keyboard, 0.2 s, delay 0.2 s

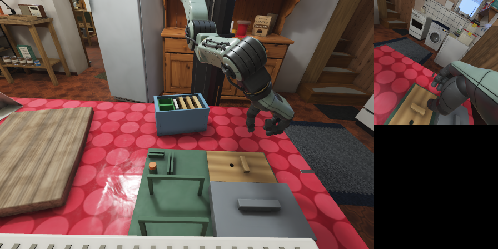R 252 325 429, 1 99 16, 100 -1 0, 34, tips 20 29 148, 30 83 150, 8 83 150, -14 48 80. Base. Camera 539, 3 60 80, 100 -5 0

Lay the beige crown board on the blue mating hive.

> d1 f15
